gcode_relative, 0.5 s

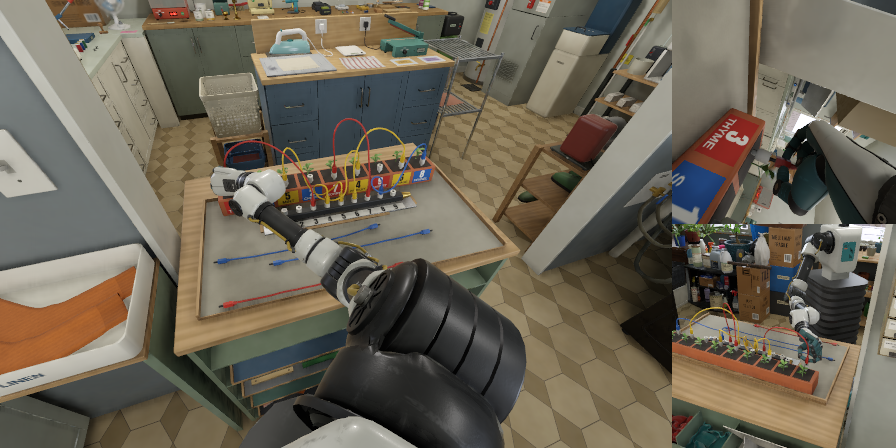R 637 -533 128, 65 -67 -36, 72 70 1, 2, tips 17 34 106, 19 57 107, 7 45 63, -10 43 55, -22 42 51. Base. Head -62 45. Camera 38 -76 645, 32 -62 -71, -88 -47 2

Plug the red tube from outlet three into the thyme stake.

G91 G1 X0.0 Y0.0 Z-8.3 A0.0 B0.4 C0.0 S0.0
M100 (thumb) 0.9 4.6 -4.1
M100 (index) 1.1 -4.1 -4.0
